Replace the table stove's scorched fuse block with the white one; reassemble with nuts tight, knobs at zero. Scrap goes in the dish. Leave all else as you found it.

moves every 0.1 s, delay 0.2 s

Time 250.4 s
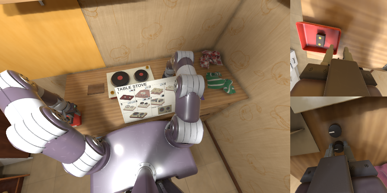C562 R548706392500600500476500597032e545596348 L381690314499600501595500530034e403570292

R500494500
R500488500
R500479499
R501471498
R500465499
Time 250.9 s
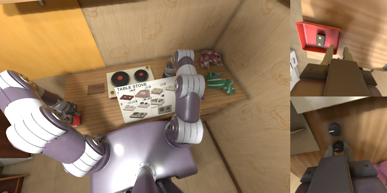C562 R548702392500600500476500597032e545592347 L381690314499600500595500530034e403570292

R498465499
R490468497
R481474494
R468481490
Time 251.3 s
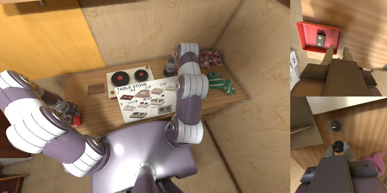C562 R546688392500600500476500597032e543581343 L381690314499600500595500530034e403571292

R458487487
R452490485
R451492485
R451494485
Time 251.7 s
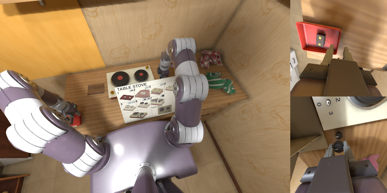C562 R530682387500600500476500597032e534575339 L381690314499600500595500530034e403571292

R450495485
R450497486
R450499485
R451500485
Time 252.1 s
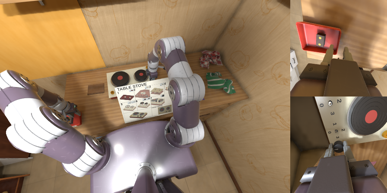C562 R509680382500600500476500597032e522572336 L381690314499600501595500530034e403570292

R453500486
R461502489
R471503491
R484503494
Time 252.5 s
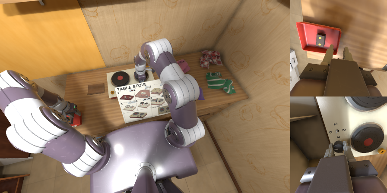C562 R490680376500600500476500597032e511574333 L381691314499600501595500530034e404570293

R494502498
R500501499500500500500
hold
hold
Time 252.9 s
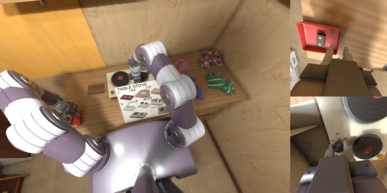C562 R485682375500600500476500597032e509575332 L381691314499600501595500530034e404570292

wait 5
R502500500
hold
hold
R501499499
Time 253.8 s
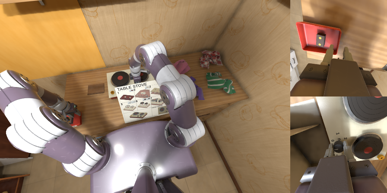C562 R486682375500600500476500597032e509575332 L381691314500600501595500530034e404570292

hold
R502504499
R502509499
R503514500
R502515500
R502514500
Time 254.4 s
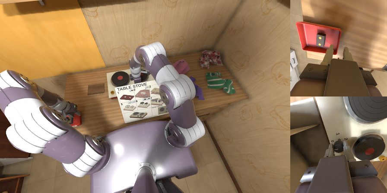C562 R486686375500600499476501597032e508578333 L381691314500600501595500530034e404570293

R501510500
R501507499
R501504499
hold
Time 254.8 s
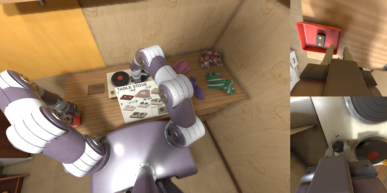C562 R486690375500600500476500597032e508581335 L381691314499600501595500530034e404570293

hold
R501500499
hold
hold
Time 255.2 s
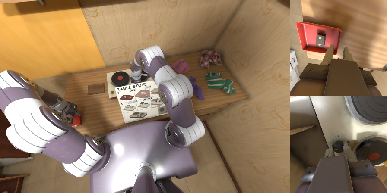C562 R486691375500600500476500597032e508582335 L381691314500600501595500530034e404570292

R501500499
R501502499
R501505499
R502506500
R502507499
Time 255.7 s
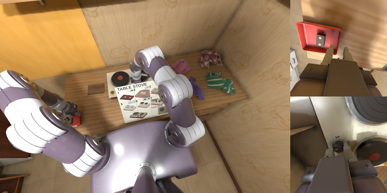C562 R486692375500600500476500597032e507583335 L381691314500600501595500530034e404570292

R502508499
R502506499
R502503499
R502500499
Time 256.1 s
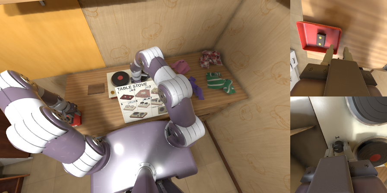C562 R486693376500600500476500597032e507583336 L381691314500600501595500530034e403571294

R502498499
R502497499
hold
hold
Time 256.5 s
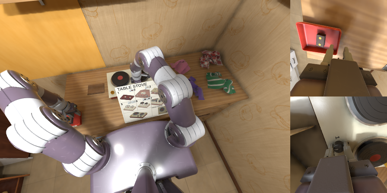C562 R486693375500600500476500597032e508583335 L381691314500600500596500530034e404570292

R501499499 L501499499
hold
hold
hold
R502499499500500500518
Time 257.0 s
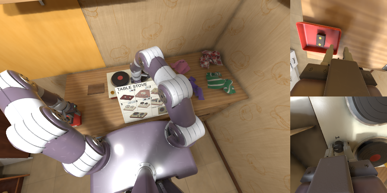C562 R486693375500600500476500597032e507583335 L381691314500600501595500530034e404571292

hold
hold
R501499499
R501497499
R502492500
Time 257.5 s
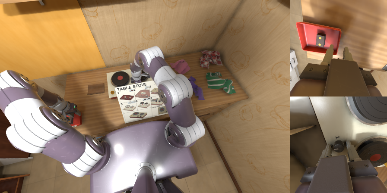C562 R486693375500600500476500597050e507583335 L381691314499600501595500530034e404571293

R507487502
R516484504
R528484507
R542489511
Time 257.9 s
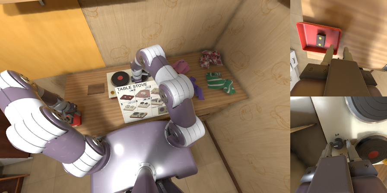C562 R489688376500600500476500597050e510579335 L381691314500600501595500530034e404571293

R551496514
R555500515
R556505515
R555509515
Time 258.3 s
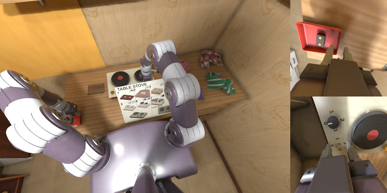C562 R508686382500600500476500597050e521576338 L381691314500600501595500530034e403571293

R552512514
R545515512
R535517509
R520517505
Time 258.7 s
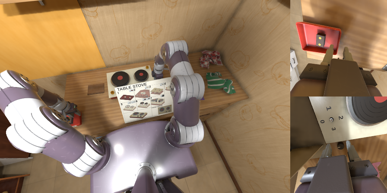C562 R529691388500600499476501597050e534581342 L381691314499600501595500530034e403571292

R509515502
R503510500
R501505500
hold
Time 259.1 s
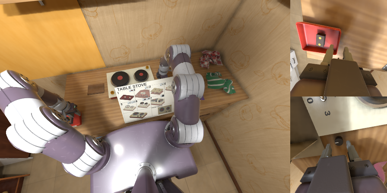C562 R535697389500600499476501597050e537587345 L381691314499600501595500530034e403571292

hold
hold
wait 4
R500499499
hold
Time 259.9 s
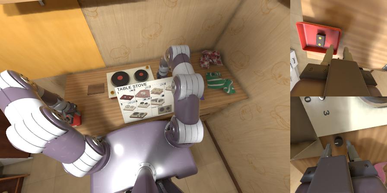C562 R535698389500600500476500597050e537587345 L381691314499600501595500530034e403571292

hold
R501511499
R501521499
R501522499
R501515499
R501507499
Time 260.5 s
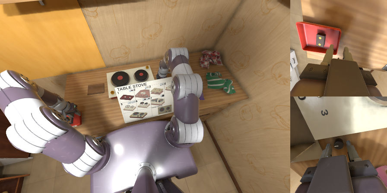C562 R535704389500600499476501597050e537592346 L381691314499600501595500530034e403571292

hold
hold
R500499499500500500460
R500499499500500500460
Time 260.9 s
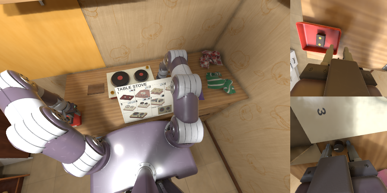C562 R535706389500600500476500597050e537594347 L381691314499600501595500530034e403571292

R500499500500500500465
hold
hold
hold
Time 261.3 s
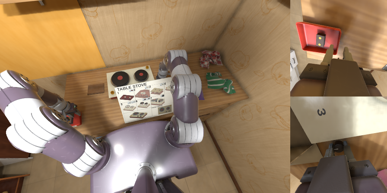C562 R535706389500600499476501597032e537594347 L381691314499600501595500530034e403571292

R501494499
R501488499
R500479499
R500472499
R500466499
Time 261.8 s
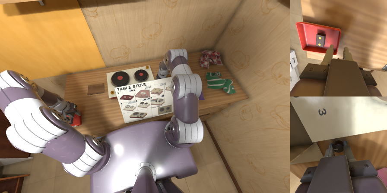C562 R535703389500600500476500597032e537590346 L381691314499600501595500530034e403571292

R499464499
R492467497
R484471494
R472477490
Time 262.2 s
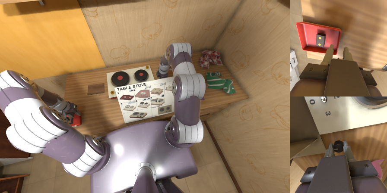C562 R534689389500600500476500597032e536579342 L381691314499600501595500530034e403571292

R461482486
R456489484
R456494485500500501500
R463499487
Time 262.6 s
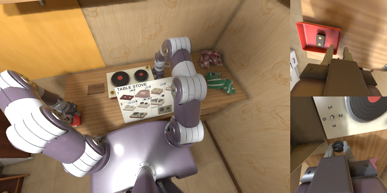C562 R521681385501600500476500597032e527572337 L381691314499600500595500530034e403571293

R473503490
R485504494
R494503497
hold
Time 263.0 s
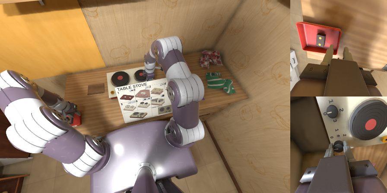C562 R507681381500600500476500597032e521572335 L381691314499600501595500530034e404571293

hold
hold
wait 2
R502505499
R502510499
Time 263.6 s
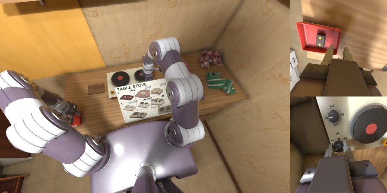C562 R506681380500600500476500597032e520573335 L381691314499600501595500530034e403571293

R502515500
R502517500
R502515499
R502511499
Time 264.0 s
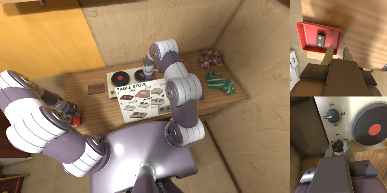C562 R507687380500600500476500597032e520577337 L381691314499600501595500530034e403571293

R501507499
R501505499
R501503499
hold
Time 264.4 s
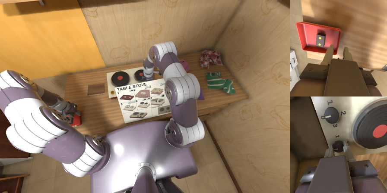C562 R507691380500600500476500597032e520580339 L381691314499600501595500530034e403571293

hold
R501501499
R501503499
R501505499
R501506499
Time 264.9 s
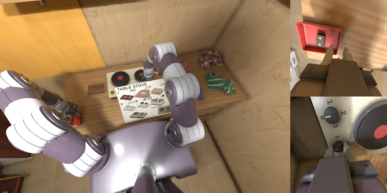C562 R507692380500600500476500597032e520580339 L381691314499600501595500530034e403571292

R501508499
R501509499
R501507499
R501504499
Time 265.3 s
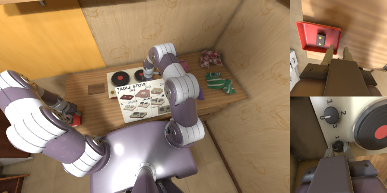C562 R507693381500600500476500597032e520581340 L381691314500600501595500530034e403571294

R501501499
R501499499
R501498499
hold
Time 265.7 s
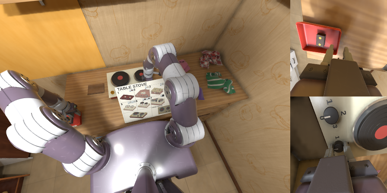C562 R507692381500600500476500597032e520581339 L381691314500600501595500530034e403571293

hold
R501498499500500500518 L501506498
R501497499 L501515498
R501490499 L502524498
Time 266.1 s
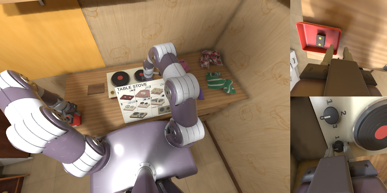C562 R507692380500600500476500597032e520581339 L381691314499600501596500530034e403571293

R503483501 L502527498500499500500
R508474505 L502521498
R514467509499500500520 L501512499500500500466
R519463514 L501505499
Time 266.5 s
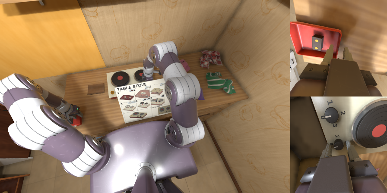C562 R508688381500600500476500597050e521576337 L381701313500600500595500530034e400580295

R521465516
R518470515
R514479510
R508489505
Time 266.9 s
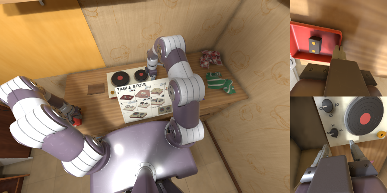C562 R515673387500600500476500597070e527569336 L381703313500600500595500530002e400581296

hold
R501499499
hold
L502499500
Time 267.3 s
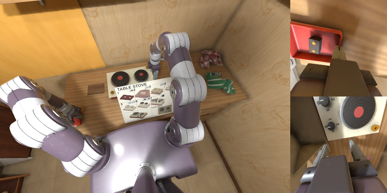C562 R518669389500600500476500597070e528568336 L381703313500600500595500530002e400581296

L507499501
L515499503
L523499505
L530499507
L533499507
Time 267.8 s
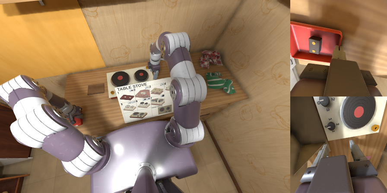C562 R518669389500600500476500597070e528568336 L385703314500600500595500530002e403580298

L533498507
L527498506
L519499504500500500530
L510499502
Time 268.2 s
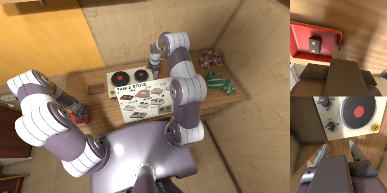C562 R517669389500600500476501597070e528568336 L398703317500600500595500530002e410579302

hold
hold
hold
hold
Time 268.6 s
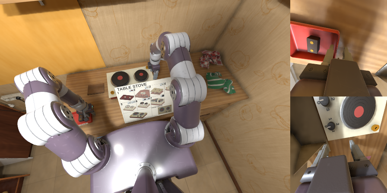C562 R517669389500600500476500597070e528568336 L402703318500600500595501530032e412578303

L500493500
L501486500
L501478499
L500473499
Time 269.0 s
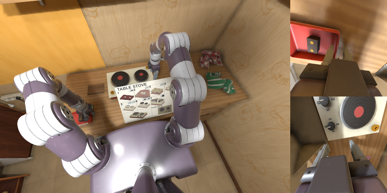C562 R517669389500600500476500597070e528568336 L402701318500600500595500530032e413576302

L500468499
L501465499500500500528
L501463499
L500463500
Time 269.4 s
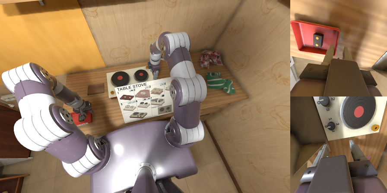C562 R517669389500600499476501597070e528568336 L402690318499600500595501530032e416565297

L500468499
L500477499
L501488499
hold
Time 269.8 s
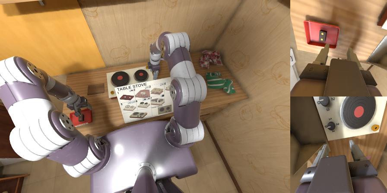C562 R517669389500600500476501597070e528568336 L402676318499600500595501530060e420556291

hold
hold
L500499499
hold
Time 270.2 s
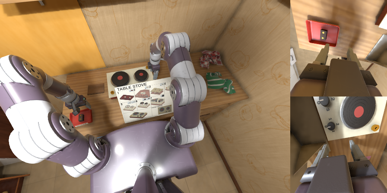C562 R517669389500600500476500597070e528568336 L402674318499600500595500530060e421556291

hold
hold
hold
hold
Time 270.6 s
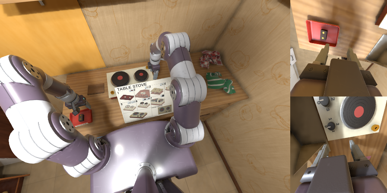C562 R517669389500600500476500597070e528568336 L402674318499600500595500530060e420556291

hold
hold
hold
hold
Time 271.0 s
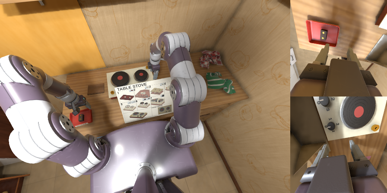C562 R517669389500600500476500597070e528568336 L402674318500600500595500530060e421556291

done
